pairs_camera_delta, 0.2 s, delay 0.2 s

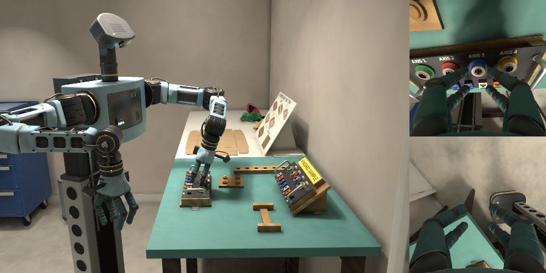R -235 222 933, 3 97 26, -85 -11 52, 38, tips 18 -27 131, 19 27 131, -19 26 131, -19 -26 131. L -25 161 1334, -29 91 30, -15 26 -95, 31, tips 19 24 131, 19 -23 131, -19 -22 131, -19 23 131. Base. Camera 561, -3 -97 -26

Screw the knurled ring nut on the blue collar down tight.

R: position x=+0 y=+0 z=+0 rotation rx=-0.1 ry=+0.0 rz=+0.0 grip=+1 index index_x=+0 index_y=+1 index_z=+0 middle middle_x=+0 middle_y=+0 middle_z=+0 ring ring_x=+0 ring_y=+0 ring_z=+0 | L: position x=+6 y=+3 z=-15 rotation rx=-1.8 ry=-58.2 rz=-15.2 grip=-1 index index_x=+0 index_y=-1 index_z=+0 middle middle_x=+0 middle_y=+0 middle_z=+0 ring ring_x=+0 ring_y=-1 ring_z=-1 | base forward=+0 left=+0 turn_left=+0.0
